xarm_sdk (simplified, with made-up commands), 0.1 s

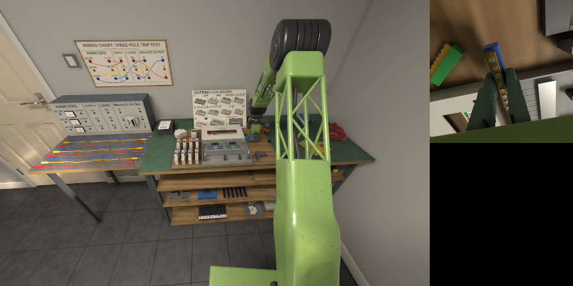R 873 2 63, 1 0 -100, -99 -13 -1, 15. Base. Head 3 38. Camera 26 200 694, 78 4 -62, 6 -100 0
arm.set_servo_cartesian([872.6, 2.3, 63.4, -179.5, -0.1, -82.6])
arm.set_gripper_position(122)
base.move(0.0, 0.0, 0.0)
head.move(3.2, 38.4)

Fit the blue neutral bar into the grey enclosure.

arm.set_servo_cartesian([862.6, 52.6, 72.8, -179.6, 0.1, -82.6])
arm.set_gripper_position(0)
base.move(0.0, 0.1, 0.0)
